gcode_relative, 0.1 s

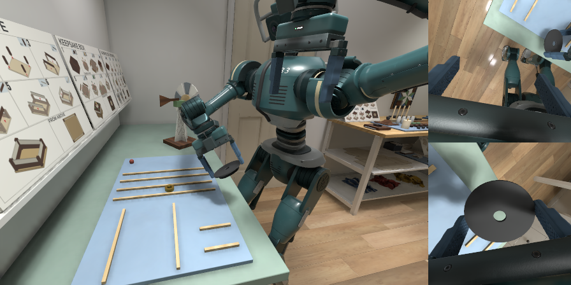R 354 103 924, -37 40 -84, -72 45 53, 94. L 332 301 1177, 0 -1 -100, 0 -100 1, 110. Base. Camera 665 569 1209, -46 -82 -34, -88 48 4

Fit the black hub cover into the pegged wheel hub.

T1 G91 G1 X-8.5 Y-4.8 Z17.8 A7.2 B2.4 C1.0 S84.9
